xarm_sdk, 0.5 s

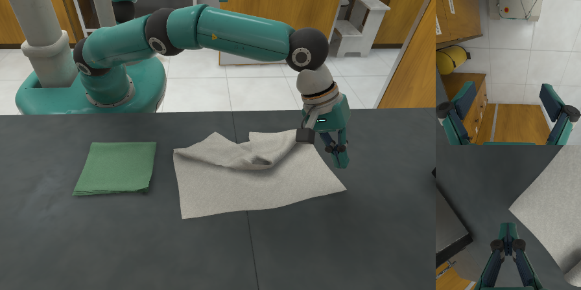R 644 -603 941, 42 -30 -86, -69 50 -52, 0. L 436 -54 1089, 0 0 -100, 0 100 0, 96. Camera 368 -983 1350, 5 73 -69, 100 -5 2
right.set_servo_cartesian([644.0, -602.7, 940.9, -148.9, 0.6, -125.8])
right.set_gripper_position(0)
left.set_servo_cartesian([436.2, -54.2, 1089.0, -180.0, -0.1, 180.0])
left.set_gripper_position(850)

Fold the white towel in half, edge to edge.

right.set_servo_cartesian([614.3, -573.1, 957.1, -156.6, 1.8, -128.5])
right.set_gripper_position(133)
left.set_servo_cartesian([435.4, -53.6, 1089.3, -179.9, 0.0, 180.0])
